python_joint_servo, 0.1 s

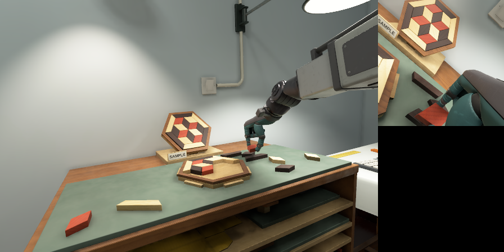R joints 28 78 89 21 -36 -30, 679 -270 898, 14 -3 -99, 97 -17 14, 13, tips 15 20 122, 16 64 123, 7 32 73, -8 28 66, -17 31 57. Torso joints 700. Base. Camera 223 323 1077, 82 -56 -13, -57 -82 -6
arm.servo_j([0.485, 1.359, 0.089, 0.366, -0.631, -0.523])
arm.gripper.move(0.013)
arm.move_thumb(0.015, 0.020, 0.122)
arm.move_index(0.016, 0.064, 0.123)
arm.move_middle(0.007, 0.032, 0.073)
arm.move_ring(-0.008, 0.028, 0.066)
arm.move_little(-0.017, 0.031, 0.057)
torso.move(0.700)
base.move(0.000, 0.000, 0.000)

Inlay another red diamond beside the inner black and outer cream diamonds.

arm.servo_j([0.398, 1.345, 0.069, 0.299, -0.574, -0.402])
arm.gripper.move(0.000)
arm.move_thumb(0.016, 0.033, 0.119)
arm.move_index(0.017, 0.054, 0.121)
arm.move_middle(0.007, 0.032, 0.071)
arm.move_ring(-0.008, 0.028, 0.065)
arm.move_little(-0.017, 0.030, 0.058)
